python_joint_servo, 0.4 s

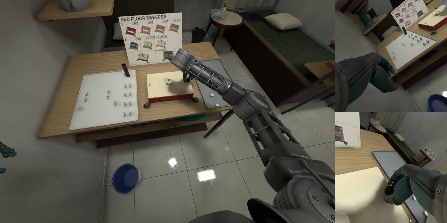R joints 62 38 -55 78 27 -108 97, 640 -368 918, 0 0 -100, 26 -97 0, 33, tips 15 23 124, 24 71 125, 6 70 125, -10 41 60. L joints 15 60 19 121 74 -97 6, 450 407 1080, 1 1 -100, -95 30 -1, 28, tips 15 -25 125, 24 -69 126, 7 -69 126, -10 -40 66. Torso joints 300. Base. Head -25 61. Camera 219 -27 1446, 43 -20 -88, -42 -91 0
right.servo_j([1.078, 0.662, -0.960, 1.370, 0.478, -1.891, 1.686])
right.gripper.move(0.033)
right.move_thumb(0.015, 0.023, 0.124)
right.move_index(0.024, 0.071, 0.125)
right.move_middle(0.006, 0.070, 0.125)
right.move_ring(-0.010, 0.041, 0.060)
left.servo_j([0.262, 1.055, 0.336, 2.116, 1.284, -1.688, 0.097])
left.gripper.move(0.028)
left.move_thumb(0.015, -0.025, 0.125)
left.move_index(0.024, -0.069, 0.126)
left.move_middle(0.007, -0.069, 0.126)
left.move_ring(-0.010, -0.040, 0.066)
torso.move(0.300)
base.move(0.000, 0.000, 0.000)
head.move(-0.434, 1.071)

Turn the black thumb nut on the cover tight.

right.servo_j([1.053, 0.805, -0.991, 1.530, 0.561, -1.673, 1.432])
right.gripper.move(0.034)
right.move_thumb(0.016, 0.022, 0.124)
right.move_index(0.024, 0.072, 0.125)
right.move_middle(0.006, 0.072, 0.125)
right.move_ring(-0.010, 0.040, 0.066)
left.servo_j([0.264, 1.056, 0.336, 2.118, 1.287, -1.691, 0.101])
left.gripper.move(0.029)
left.move_thumb(0.015, -0.024, 0.125)
torso.move(0.299)
head.move(-0.432, 1.071)
